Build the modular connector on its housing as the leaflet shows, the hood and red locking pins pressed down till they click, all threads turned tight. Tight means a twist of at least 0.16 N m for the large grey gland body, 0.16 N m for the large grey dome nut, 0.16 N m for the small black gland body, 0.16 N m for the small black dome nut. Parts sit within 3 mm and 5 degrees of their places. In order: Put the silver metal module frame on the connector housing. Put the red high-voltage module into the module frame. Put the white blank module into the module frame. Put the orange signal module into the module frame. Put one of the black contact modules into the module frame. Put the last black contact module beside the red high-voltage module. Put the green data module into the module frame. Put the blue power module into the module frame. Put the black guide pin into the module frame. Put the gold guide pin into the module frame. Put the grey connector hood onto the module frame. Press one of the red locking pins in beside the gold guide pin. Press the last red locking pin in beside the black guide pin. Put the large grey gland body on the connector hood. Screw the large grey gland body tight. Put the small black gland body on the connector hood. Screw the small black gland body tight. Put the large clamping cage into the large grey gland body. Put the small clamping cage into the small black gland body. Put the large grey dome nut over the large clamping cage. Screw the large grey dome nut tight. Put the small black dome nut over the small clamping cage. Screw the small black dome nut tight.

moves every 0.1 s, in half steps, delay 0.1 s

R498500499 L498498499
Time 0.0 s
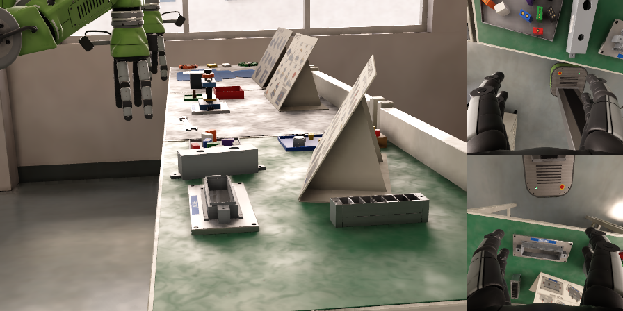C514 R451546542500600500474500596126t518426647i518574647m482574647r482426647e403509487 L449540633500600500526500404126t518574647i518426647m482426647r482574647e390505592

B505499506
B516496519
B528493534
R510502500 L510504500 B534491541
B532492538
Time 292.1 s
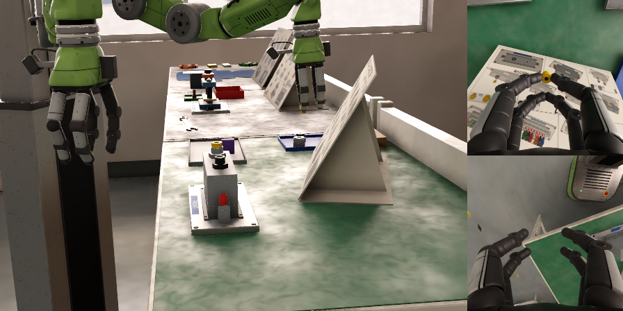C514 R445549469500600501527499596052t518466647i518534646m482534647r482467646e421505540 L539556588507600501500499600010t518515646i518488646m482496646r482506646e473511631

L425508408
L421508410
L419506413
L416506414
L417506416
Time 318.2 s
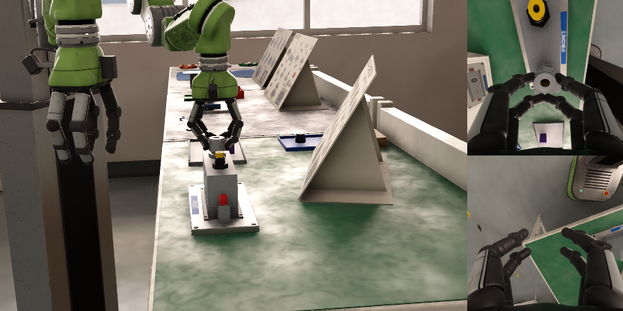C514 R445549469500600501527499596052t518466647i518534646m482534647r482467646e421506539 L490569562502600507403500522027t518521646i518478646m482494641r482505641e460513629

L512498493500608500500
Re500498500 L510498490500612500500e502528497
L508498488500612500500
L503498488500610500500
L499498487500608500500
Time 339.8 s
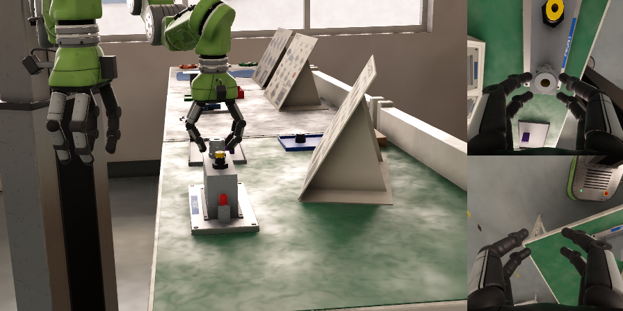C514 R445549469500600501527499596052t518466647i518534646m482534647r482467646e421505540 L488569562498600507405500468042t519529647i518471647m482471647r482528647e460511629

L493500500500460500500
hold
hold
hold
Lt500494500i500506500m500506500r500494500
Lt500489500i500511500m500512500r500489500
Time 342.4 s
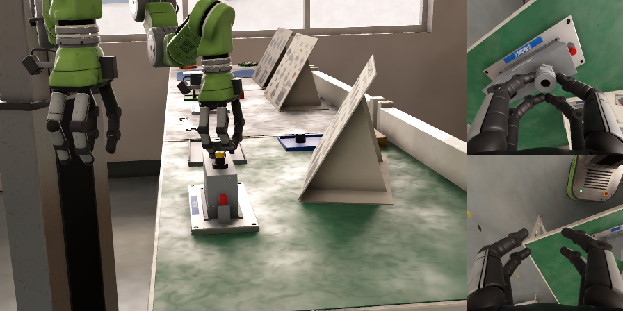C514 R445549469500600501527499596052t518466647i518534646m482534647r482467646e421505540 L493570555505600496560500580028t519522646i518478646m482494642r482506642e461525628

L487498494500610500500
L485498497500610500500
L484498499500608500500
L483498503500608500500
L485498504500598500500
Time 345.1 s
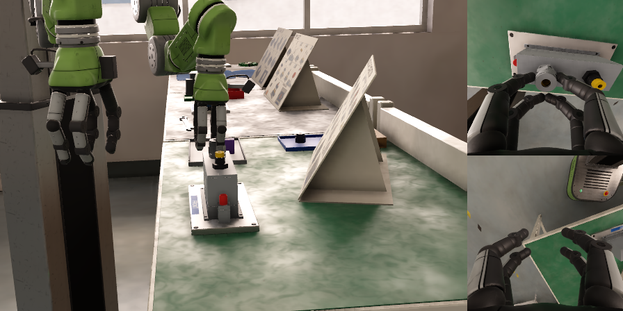C514 R445549469500600501527499596052t518466647i518534646m482534647r482467646e421505540 L485570557493600499516500401031t519524647i518477647m482493642r482507642e462529627

L499498502t500502500i500497500m500497500r500503500
Lt499506499i500494499m500487502r500513502
L498496503t499504500i500496500m500484504r500515504
L498480503t499501500i500498500m500486504r500514504
L502464504500498500500m500491502r500509502
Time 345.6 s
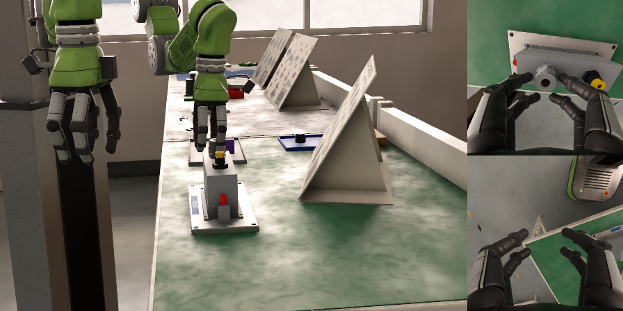C514 R445549469500600501527499596052t518466647i518534646m482534647r482467646e421505540 L485569557493600499517500401041t519529646i518472647m482479645r482521645e462528627

L513462509500496500500r500505501
L528470516500492500500
L557476529501486498500m500498500
L583482545501480498500r500501500
L597484557501476498500
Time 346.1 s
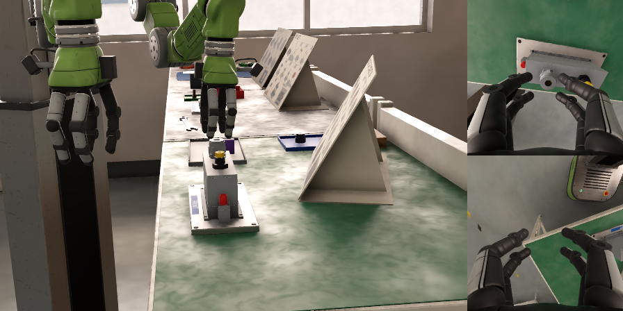C514 R445549469500600501527499596052t518466647i518534646m482534647r482467646e421505540 L494561562494600499525500403040t518528647i518472647m482472646r482527646e465524627

L598486562501476498500
L597486566501476498500
L594486569501474498500
L591486572501474498500
L588488577502472497500
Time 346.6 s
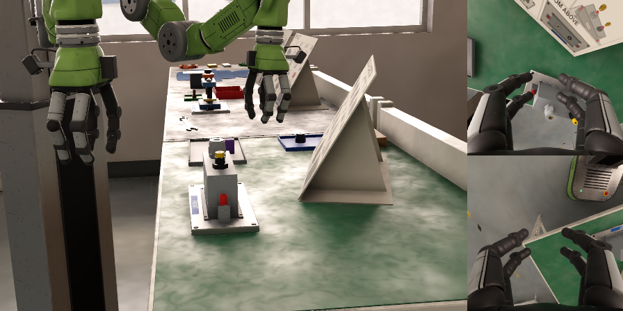C514 R445549469500600501527499596052t518466647i518534646m482534647r482467646e421505540 L521557579494600497547500412040t518528647i518472647m482472646r482528646e472520630

L582490585502470497500
L579492590501470498500
L570496596501470498500
L562500601502468497500
L552504605502466497500
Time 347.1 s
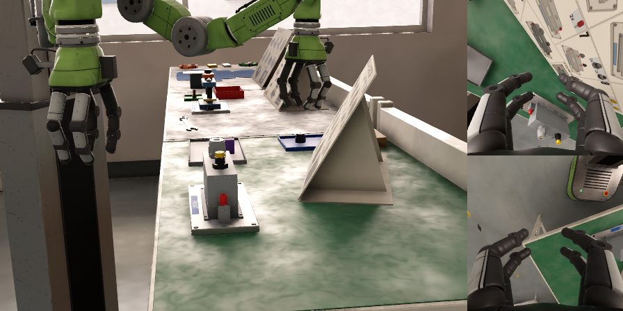C514 R445549469500600501527499596052t518466647i518534646m482534647r482467646e421505540 L542556603495600497570501428040t518528647i518472647m482472646r482528646e479519636

L542510609501466498500
L533520612501466498500
L524526613501464498500
L515530612501462498500
L508536612501460498500
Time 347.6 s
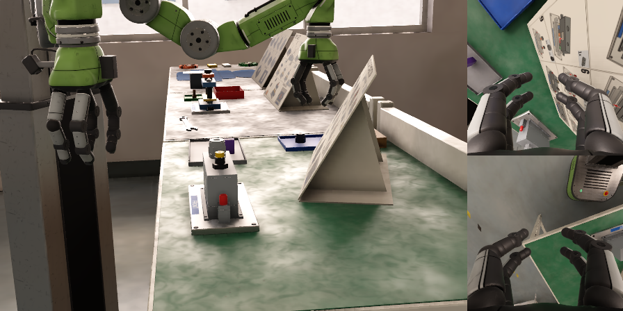C514 R445549469500600501527499596052t518466647i518534646m482534647r482467646e421505540 L551561633497600495589500455040t518528647i518472647m482472646r482528646e480523644

L500544609501460498500
L496548609501458498500
L494550605501458498500
L489556604501456498500
L489558601501456498500
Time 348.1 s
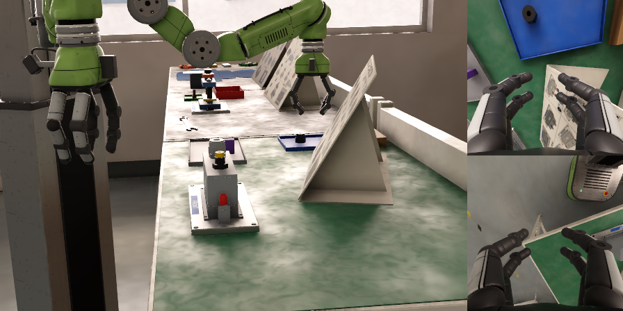C514 R445549469500600501527499596052t518466647i518534646m482534647r482467646e421505540 L551573662499600494600500492040t518528647i518472647m482472646r482528646e478529652

L486558595500456500500
L489546573500466500500
L492532548501476498500
L495518525501486498500
L497508512501492498500
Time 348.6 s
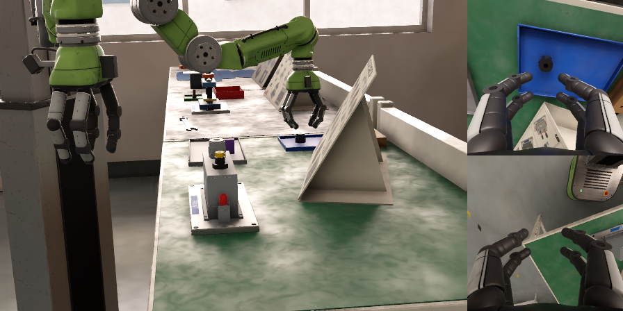C514 R445549469500600500527500596052t518466647i518534646m482534647r482467646e421505540 L548586682501600493597501524040t518528647i518472647m482472646r482528646e477531656

L498502506
hold
hold
L498500499
hold
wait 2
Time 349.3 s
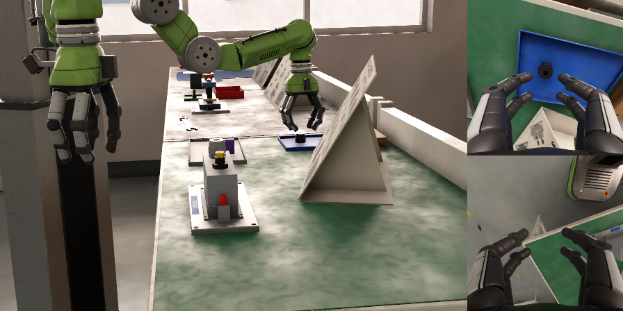C514 R445549469500600501527500596052t518466647i518534646m482534647r482467646e421505540 L548587683502600493597500526040t518528647i518472647m482472646r482528646e477532656

hold
hold
L498498499
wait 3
L498514499
L498528499
L498532499
L497526501
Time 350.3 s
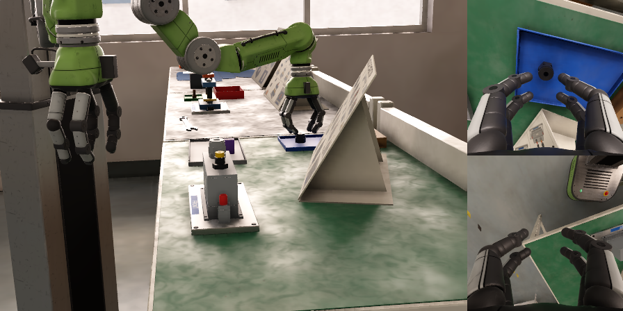C514 R445549469500600501527500596052t518466647i518534646m482534647r482467646e421505540 L548590683502600493597500526040t518528647i518472647m482472646r482528646e477533656

L499514502
hold
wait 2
Lt500494500i500506500m500505500r500495500
Lt500489500i500511500m500510500r500489500
Lt500488500i500512500m500511500r500488500
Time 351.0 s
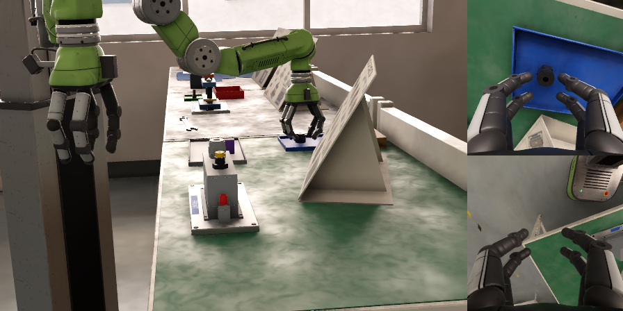C514 R445549469500600501527500596052t518466647i518534646m482534647r482467646e421505540 L548593683502600493597500526034t518524647i518475647m482474646r482525646e476533656

Lt500495500i500507500m500511500r500490500
Lt500500499i500500499m500504500r500495500
Lt500501499m500504500r500497500
Lt500491497i500512496m500507497r500492497
Lt500484495i500522493m500515493r500484493
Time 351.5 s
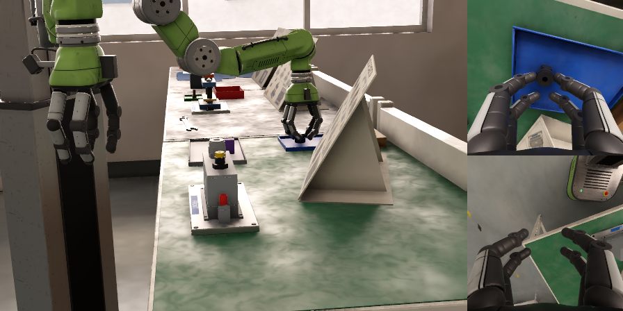C514 R445549469500600501527500596052t518466647i518534646m482534647r482467646e421505540 L548593683502600493597500526025t518520647i518479647m482486646r482514646e476533656

Lt500480493i500528489m500520490r500479489
Lr500485492
L498488499500498500500t500482492i500527488m500513494
L499468497502492501500
L502450482502476501500
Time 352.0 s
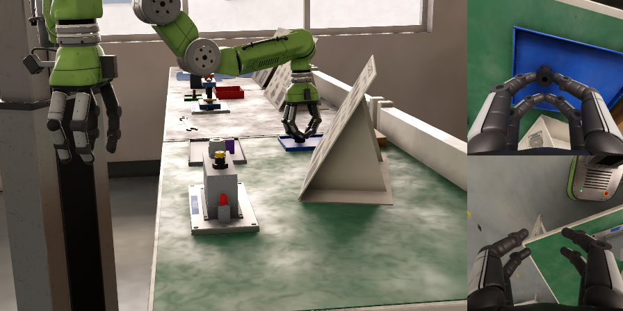C514 R445549469500600500527500596052t518466647i518534646m482534647r482467646e421505540 L548592682502600493596500527021t518517647i518481647m482494642r482505643e476532656

L509436458501454503500
L513434431501440506500
L515438414501434506500
L513444403499430504500
L511452396499428504500
